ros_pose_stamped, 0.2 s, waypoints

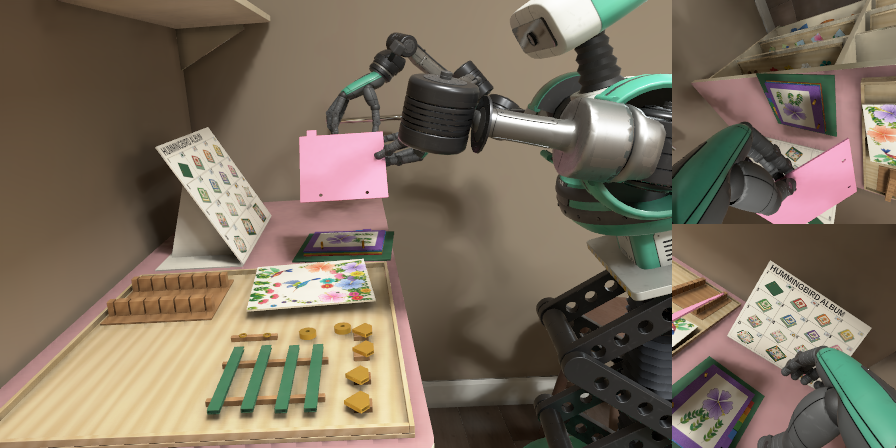R 554 -285 255, 5 16 -99, 99 15 7, 78, tips 16 2 124, 21 93 126, 4 97 125, -12 97 121, -27 93 108. L 481 -95 216, 93 24 -26, 1 71 70, 0, tips 15 -39 123, 21 -50 125, 4 -50 126, -13 -48 122, -27 -48 109. Base. Camera 385 1025 385, 17 -95 -26, -99 -16 -7
right_pose: {position: {x: 0.5543, y: -0.2849, z: 0.2547}, orientation: {x: -0.648, y: -0.757, z: -0.077, w: 0.033}}
right_gripper: {position: 0.0782}
right_thumb: {thumb_x: 0.0155, thumb_y: 0.0017, thumb_z: 0.1244}
right_index: {index_x: 0.0209, index_y: 0.0929, index_z: 0.1256}
right_middle: {middle_x: 0.0038, middle_y: 0.0968, middle_z: 0.1252}
right_ring: {ring_x: -0.0124, ring_y: 0.0966, ring_z: 0.1214}
right_little: {little_x: -0.0272, little_y: 0.0929, little_z: 0.1079}
left_pose: {position: {x: 0.4815, y: -0.0946, z: 0.2159}, orientation: {x: 0.219, y: 0.763, z: 0.309, w: 0.524}}
left_gripper: {position: 0.0000}
left_thumb: {thumb_x: 0.0151, thumb_y: -0.0395, thumb_z: 0.1232}
left_index: {index_x: 0.0212, index_y: -0.0503, index_z: 0.1254}
left_middle: {middle_x: 0.0043, middle_y: -0.0499, middle_z: 0.1256}
left_ring: {ring_x: -0.0134, ring_y: -0.0478, ring_z: 0.1216}
left_little: {little_x: -0.0270, little_y: -0.0478, little_z: 0.1085}
base: {forward: 0.0000, left: 0.0000, turn_left: 0.000}

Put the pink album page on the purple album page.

right_pose: {position: {x: 0.5515, y: -0.2721, z: 0.2926}, orientation: {x: -0.617, y: -0.781, z: -0.076, w: 0.061}}
right_gripper: {position: 0.0575}
right_thumb: {thumb_x: 0.0149, thumb_y: 0.0150, thumb_z: 0.1243}
right_index: {index_x: 0.0208, index_y: 0.0821, index_z: 0.1256}
right_middle: {middle_x: 0.0038, middle_y: 0.0850, middle_z: 0.1252}
right_ring: {ring_x: -0.0124, ring_y: 0.0847, ring_z: 0.1214}
right_little: {little_x: -0.0271, little_y: 0.0807, little_z: 0.1094}
left_pose: {position: {x: 0.4723, y: -0.0925, z: 0.2493}, orientation: {x: 0.245, y: 0.781, z: 0.234, w: 0.524}}
left_gripper: {position: 0.0004}
left_thumb: {thumb_x: 0.0166, thumb_y: -0.0754, thumb_z: 0.1023}
left_index: {index_x: 0.0186, index_y: -0.0260, index_z: 0.1119}
left_middle: {middle_x: 0.0046, middle_y: -0.0407, middle_z: 0.1211}
left_ring: {ring_x: -0.0123, ring_y: -0.0439, ring_z: 0.1197}
left_little: {little_x: -0.0267, little_y: -0.0476, little_z: 0.1087}
base: {forward: 0.0000, left: 0.0001, turn_left: 0.000}
